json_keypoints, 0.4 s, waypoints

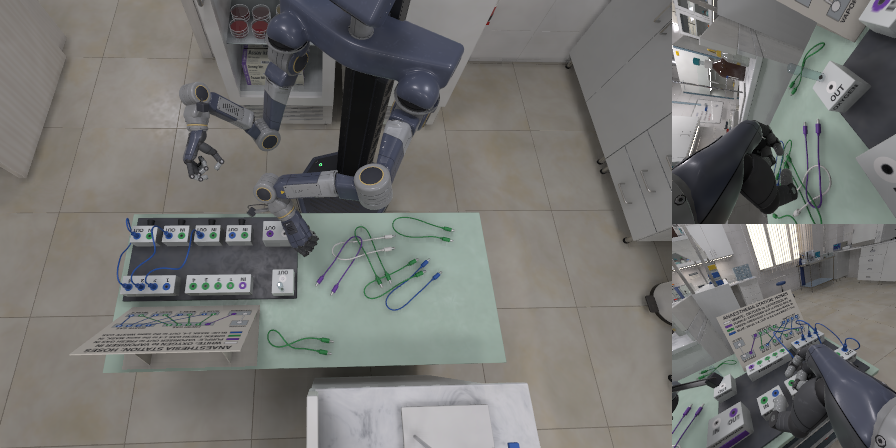R 504 -229 1002, 19 74 -65, 97 -25 0, 16, tips 17 25 107, 17 69 108, 7 44 74, -10 40 66, -22 39 59. L 511 114 892, -34 44 -83, -79 -61 0, 11, tips 17 -29 106, 18 -66 108, 6 -43 75, -10 -40 66, -21 -39 60. Base. Camera 803 313 1963, -33 -14 -93, -48 88 4
{"right": {"points": [480.7, -317.4, 1079.4, 486.3, -224.3, 1001.7, 521.4, -233.6, 1001.7], "thumb": [17.3, 25.1, 106.6], "index": [17.1, 69.4, 107.9], "middle": [6.5, 43.6, 73.9], "ring": [-9.9, 40.1, 65.8], "little": [-21.5, 39.1, 59.4]}, "left": {"points": [552.2, 61.6, 991.4, 499.0, 104.9, 891.8, 523.4, 123.8, 891.7], "thumb": [17.3, -28.7, 106.2], "index": [17.6, -65.7, 108.1], "middle": [6.4, -43.2, 74.6], "ring": [-9.8, -40.4, 66.0], "little": [-21.4, -39.4, 59.6]}, "base": [0.0, 0.0, 0.000]}

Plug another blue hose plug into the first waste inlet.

{"right": {"points": [482.9, -323.3, 1076.6, 488.3, -229.9, 999.4, 523.6, -239.1, 999.3], "thumb": [17.3, 24.9, 106.6], "index": [17.1, 69.6, 108.0], "middle": [6.6, 43.8, 73.6], "ring": [-10.0, 40.1, 65.3], "little": [-21.2, 38.5, 58.8]}, "left": {"points": [554.5, 55.8, 990.4, 500.9, 100.0, 891.3, 525.3, 118.8, 891.3], "thumb": [17.4, -28.6, 106.1], "middle": [6.4, -43.3, 74.8], "little": [-21.1, -39.4, 59.7]}, "base": [-5.9, 20.6, 0.067]}
